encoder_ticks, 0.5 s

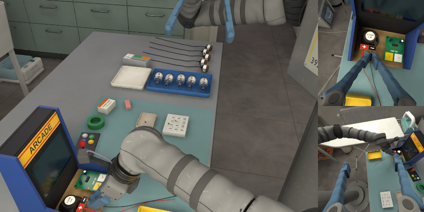R joints 65 42 -24 135 -122 108 -18, 414 -83 1221, 35 70 -62, 90 -42 3, 124. L joints 66 22 -76 80 -151 74 13, 697 44 855, 48 -22 -85, -41 -91 0, 3. Camera 636 510 1478, -17 -79 -59, -98 21 0
2788,2529,1777,3578,659,3271,1848,124,2793,2302,1188,2953,334,2893,2200,3

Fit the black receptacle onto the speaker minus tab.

2787,2529,1777,3577,660,3270,1846,124,2789,2295,1191,2938,332,2877,2198,0
